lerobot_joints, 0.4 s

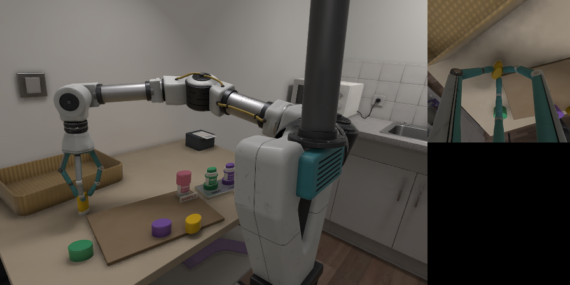R joints 106 -1 -104 55 -74 84 21, 613 140 63, 0 0 -100, -84 -54 0, 24, tips 0 -20 199, 15 9 199, -15 9 198. Torso joints 285. Camera -140 418 497, 62 -71 -32, -74 -67 6
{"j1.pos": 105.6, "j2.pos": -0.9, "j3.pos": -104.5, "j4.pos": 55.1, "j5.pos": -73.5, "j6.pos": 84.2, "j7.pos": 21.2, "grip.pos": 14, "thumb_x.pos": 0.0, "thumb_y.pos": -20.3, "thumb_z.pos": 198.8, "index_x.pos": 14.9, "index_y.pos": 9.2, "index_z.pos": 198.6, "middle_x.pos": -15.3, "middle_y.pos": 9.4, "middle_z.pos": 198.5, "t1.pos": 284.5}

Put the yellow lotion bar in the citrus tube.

{"j1.pos": 106.1, "j2.pos": -0.9, "j3.pos": -104.2, "j4.pos": 54.9, "j5.pos": -73.2, "j6.pos": 84.8, "j7.pos": 21.5, "grip.pos": 5, "thumb_x.pos": 0.0, "thumb_y.pos": -9.4, "thumb_z.pos": 195.5, "index_x.pos": 2.5, "index_y.pos": 0.9, "index_z.pos": 194.2, "middle_x.pos": -2.9, "middle_y.pos": 2.1, "middle_z.pos": 194.1, "t1.pos": 284.6}
